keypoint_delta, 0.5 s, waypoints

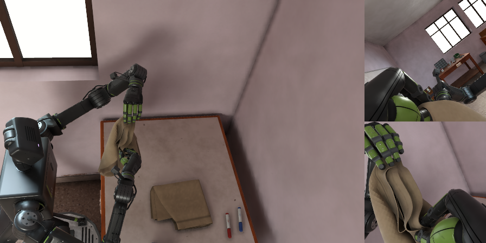R -106 1179 777, -52 36 77, 77 -18 61, 0, tips 16 38 125, 22 51 126, 8 50 126, -12 47 122, -28 49 110. L -97 1053 851, -3 76 -65, 3 65 76, 0, tips 17 -37 126, 22 -53 127, 4 -51 126, -12 -47 122, -28 -49 109. Base. Camera 1673, 10 77 63, 99 -13 0

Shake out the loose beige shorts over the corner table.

R483450500546547501543538500t504541477i497477488m496487493r500500500l500500500 L496507518506498497508504504t504458476i496527486m501513493r500500500l500500500 B500500500
